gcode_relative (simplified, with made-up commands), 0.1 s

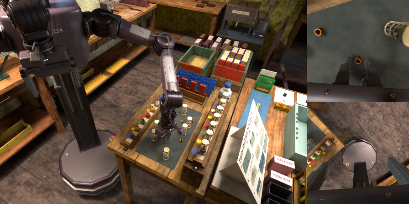R 443 -12 495, 0 0 -100, 0 -100 0, 110. L 463 382 32, 0 0 -100, 27 -96 0, 24. Base. Camera 986 46 864, -66 33 -68, 43 90 2

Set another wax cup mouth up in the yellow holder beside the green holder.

T2 G91 G1 X-0.2 Y-0.5 Z-3.4
